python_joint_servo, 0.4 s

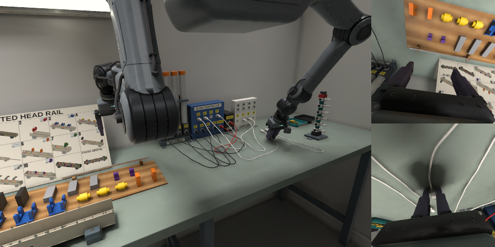R joints -18 69 -45 93 2 -24 86, 272 -489 19, 42 -9 -90, 22 97 0, 20. L joints -26 1 0 132 34 -91 -33, 314 290 203, 25 0 -97, 0 100 0, 94. Torso joints 618. Base. Camera -411 326 428, 87 -39 -31, -42 -91 -5
right.servo_j([-0.318, 1.197, -0.791, 1.630, 0.040, -0.420, 1.502])
right.gripper.move(0.020)
left.servo_j([-0.458, 0.010, -0.001, 2.296, 0.587, -1.590, -0.577])
left.gripper.move(0.094)
torso.move(0.618)
base.move(0.000, 0.000, 0.000)

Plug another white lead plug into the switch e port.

right.servo_j([-0.316, 1.197, -0.792, 1.633, 0.035, -0.431, 1.500])
right.gripper.move(0.000)
